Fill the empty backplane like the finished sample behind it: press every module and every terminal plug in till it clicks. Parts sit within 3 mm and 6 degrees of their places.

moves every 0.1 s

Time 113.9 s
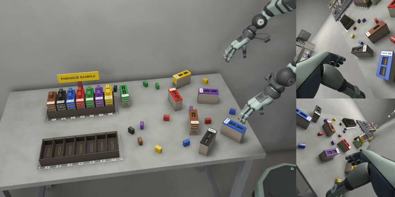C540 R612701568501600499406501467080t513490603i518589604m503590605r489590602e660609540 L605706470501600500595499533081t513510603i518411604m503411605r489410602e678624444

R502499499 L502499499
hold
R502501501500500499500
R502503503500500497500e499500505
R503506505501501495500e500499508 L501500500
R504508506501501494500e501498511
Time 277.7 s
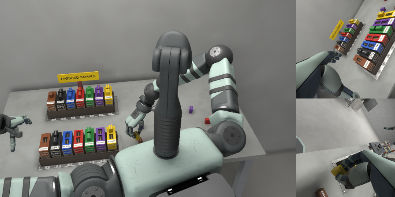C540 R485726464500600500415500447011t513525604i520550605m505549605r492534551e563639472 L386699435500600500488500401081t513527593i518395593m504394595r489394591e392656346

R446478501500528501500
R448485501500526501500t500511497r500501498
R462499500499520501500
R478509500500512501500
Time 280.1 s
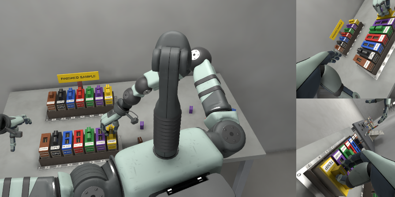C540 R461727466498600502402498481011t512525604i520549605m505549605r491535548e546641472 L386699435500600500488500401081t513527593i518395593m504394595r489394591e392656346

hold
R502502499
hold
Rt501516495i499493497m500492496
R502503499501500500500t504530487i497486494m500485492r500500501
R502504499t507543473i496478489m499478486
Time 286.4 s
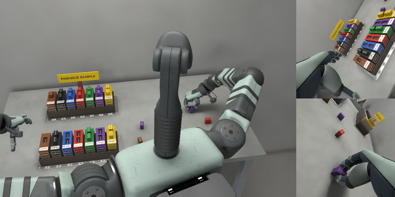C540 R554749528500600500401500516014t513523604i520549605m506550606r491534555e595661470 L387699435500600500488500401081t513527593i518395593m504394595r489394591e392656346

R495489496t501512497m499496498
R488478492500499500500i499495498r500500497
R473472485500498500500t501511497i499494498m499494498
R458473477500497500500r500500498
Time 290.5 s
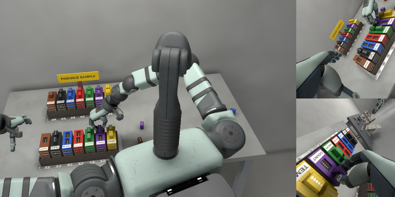C540 R449727473499600501401499490011t513525604i520548605m505549605r491535548e535645470 L386699435500600500488500401081t513527593i518395593m504394595r489394591e392656346

R503505499t503530486i496485493m499486492r500500501
R503508499t506543473i495477488m498479487
R503511500t507544471i496476487m499478486r500500499
R502514501i497475487
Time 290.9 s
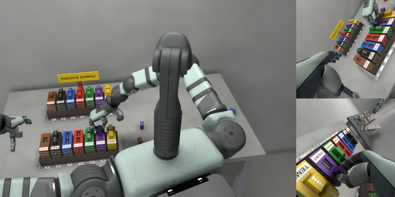C540 R449728473498600501401498490009t512527603i519548605m505549604r491536548e535645470 L387699434500600500488500401081t513527593i518395593m504394595r489394591e392656346

R503518500
R503517500t508543471i495476487
hold
hold
R503507500t503525489i497487494m499488494
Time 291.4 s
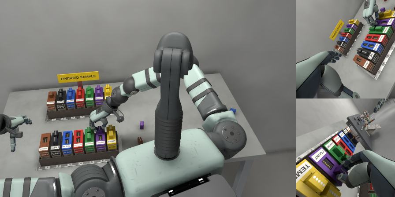C540 R449729473498600502401498490009t512526604i520547605m505548604r491536547e534646471 L387699434500600500488500401081t513527593i518395593m504394595r489394591e392656346

R503501500t499500500i499500500m500499500
R503501499t500499500i500501500m500501500
R503500499
Rt500501500i500501500m500501500
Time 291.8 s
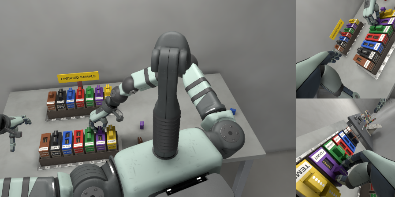C540 R449729473499600501401499490013t512523604i520549605m505550605r491536547e535645470 L386699435500600500488500401081t513527593i518395593m504394595r489394591e392656346

Rt500500499m500501500
R502499499t500496500i500505500m500504500
R502496500t500493500i500510499m500509500r500499504
R504485501t500495500i500511499m500510500
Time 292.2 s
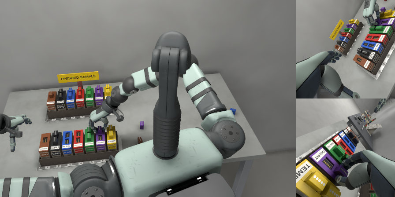C540 R449728473499600501401500490021t512520604i520554605m506555605r491535548e535645470 L386699435500600500488500401081t513527593i518395593m504394595r489394591e392656346

R507474503500501500500t500498500i500507500m500506500r500500505
R518473509500502500500t501500501i500502501r500499505
R531482517500502500500e529491505
R542501525500503500500i500499500m500499500r500499503e535502510
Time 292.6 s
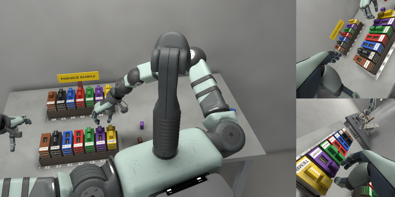C540 R456719477499600501400500492030t513518605i520561606m506561605r491534554e543639470 L386699435500600500488500401081t513527593i518395593m504394595r489394591e392656346

R548519529499504500500e535511512
R550530530499504499500e534516511
R549532529500504499500
R549532528500503500500
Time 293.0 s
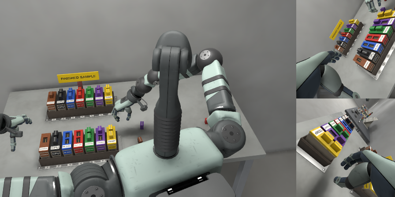C540 R475730490500600500400500498029t513518605i520560605m506560605r491534555e558644475 L386699435500600500488500401081t513527593i518395593m504394595r489394591e392656346

R548530527500503500500
R541526523500503500500
R530519517500502500500
R516510509
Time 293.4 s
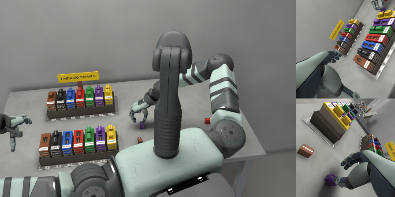C540 R492740499500600500400500501029t513518605i520560605m506560605r491534555e568651476 L387699435500600500488500401081t513527593i518395593m504394595r489394591e392656346

R506503503500501499500
hold
hold
hold
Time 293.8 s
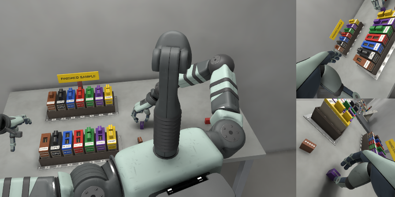C540 R493741500501600500400501502029t513518605i520560605m506560605r491534555e568651477 L386699435500600500488500401081t513527593i518395593m504394595r489394591e392656346

hold
R502508501500501501500t500505499i500497500m500498500
R502516502500503501500t500506500i500495500m500496501
R502518501
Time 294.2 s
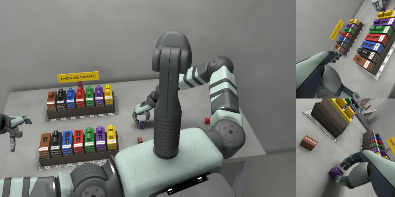C540 R493746501500600500400500505022t513523605i520557605m506557605r491534555e568653477 L386699435500600500488500401081t513527593i518395593m504394595r489394591e392656346

R501514500t500504500i500495500m500495500
R501508499t500504500i500495500m500494500
Rt500505500i500495500m500494500
Rt500505500i500495500m500495500
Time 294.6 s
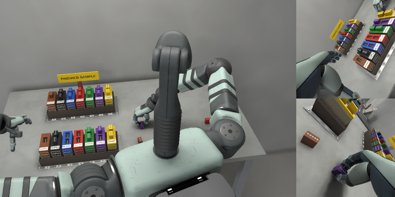C540 R493749501500600500400500505013t513526605i520552606m506552606r491534555e567656478 L386699435500600500488500401081t513527593i518395593m504394595r489394591e392656346

Rt500502499i500499500m500499499
Rt500507498i499498499m500497498r500500499
Rt501511496i499496498m499495497r500500497
R501497499t501512496i499495498
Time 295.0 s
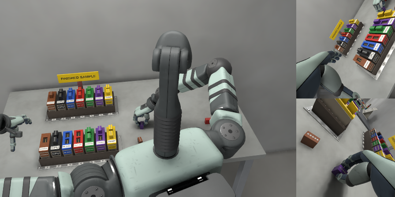C540 R493749501500600500400500505012t513527604i520551605m505551605r491534554e567656478 L386699435500600500488500401081t513527593i518395593m504394595r489394591e392656346

R499487498t501512496i499494498m499494498
R495474494500499501500m500494498r500500498e503488497
R485462486500498501500r500500498e499480495
R476457478500497500500r500500498e491474493
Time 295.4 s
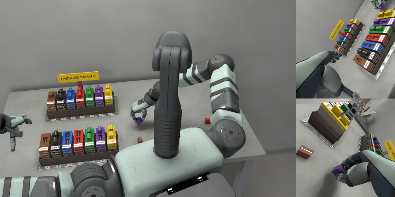C540 R489737497499600500400499503011t513527604i520551605m505551605r491534551e568650476 L387699435500600500488500401081t513527593i518395593m504394595r489394591e392656346

R468458472500495499500e482475493
R464462468500495499500r500501498
R461467465500495500500
R460471464500494500500
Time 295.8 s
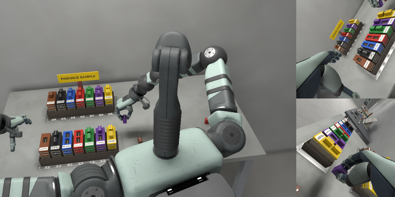C540 R473722484500600500400500496011t513527604i520551605m505551605r491535549e560640473 L386699435500600500488500401081t513527593i518395593m504394595r489394591e392656346

R459476463500494500500t500511497r500501498
R458480462500494501500
R459491463500494501500
R464503468500495500500e463507495
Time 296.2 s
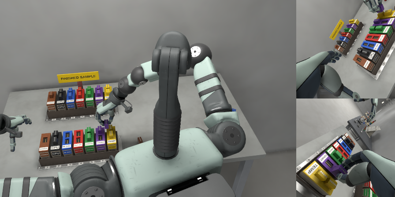C540 R456716469500600500401500487011t513527604i520551605m505551605r491536547e545635469 L386699435500600500488500401081t513527593i518395593m504394595r489394591e392656346

R476516478500497500500
R489522489500498501500
R498516496
hold
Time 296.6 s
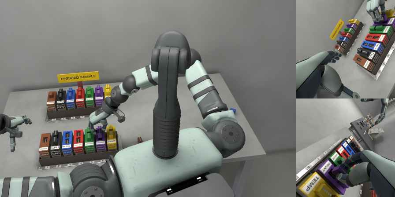C540 R451723464500600500401500485011t513527604i520551605m505551605r491536547e537640469 L386699435500600500488500401081t513527593i518395593m504394595r489394591e392656346

R502500499
hold
hold
R501503501499500501500
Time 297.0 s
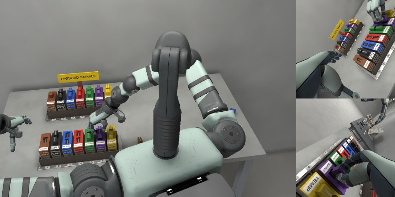C540 R451723464500600500401500485011t513527604i520551605m505551605r491536547e537641469 L386699435500600500488500401081t513527593i518395593m504394595r489394591e392656346

R501506501498501501500
R502508501499501501500
R501508500
R501507499
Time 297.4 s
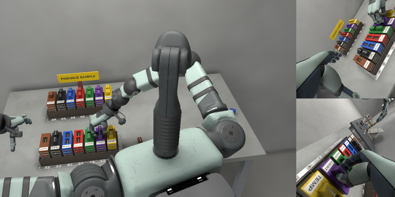C540 R451727465499600499401498485011t513527604i520551605m505551605r491536547e537643470 L386699435500600500488500401081t513527593i518395593m504394595r489394591e392656346

R501506499
hold
hold
hold
R502504499501500500500t503523490i499489496m499489495r500500501
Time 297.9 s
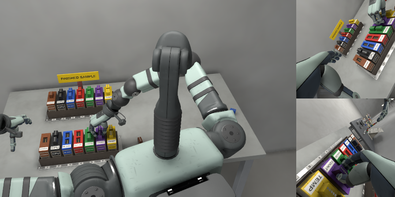C540 R450727465498600499401498485011t512527604i520551605m505551605r491536547e536644470 L386699435500600500488500401081t513527593i518395593m504394595r489394591e392656346

R502505498502500501500t506537479i497481492m499482490
R502508498t508544469i496477488m498477486
R502511499r500500499
R502515499i496476488
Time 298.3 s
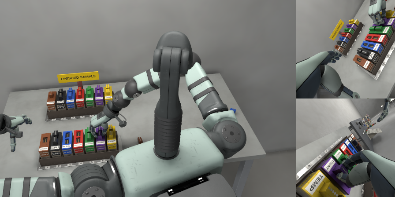C540 R451728465496600501401497486009t512529604i520550605m506551605r491536548e536644470 L387699435500600500488500401081t513527593i518395593m504394595r489394591e392656346

R501518499500500499500r500501499
R501516499t508543469
hold
hold
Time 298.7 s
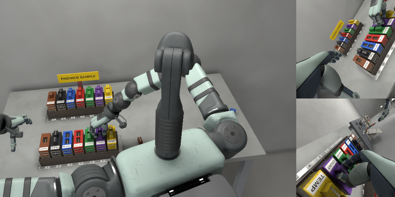C540 R450729464496600501401496486009t512528604i519549605m506550604r491537547e536645471 L387699434500600500488500401081t513527593i518395593m504394595r489394591e392656346

R502508500t506536480i498482492m498483491
R502502500t501514496i499494498m499494498
R501501500t500499500i501500500m499500500
R502501499i501501500
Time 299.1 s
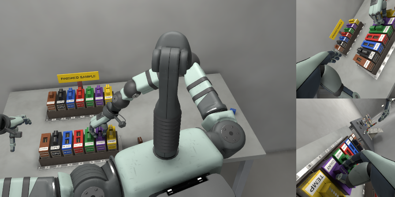C540 R450729465497600501401498485012t512525604i518550605m505550605r491537547e536644470 L386699435500600500488500401081t513527593i518395593m504394595r489394591e392656346

Rt500501499i501501500m500501500
R503500499t500501499i501501500m500501500
R502499499t500499500i501503500m501503500
R502497499t500494500i501508500m501507500r500499502
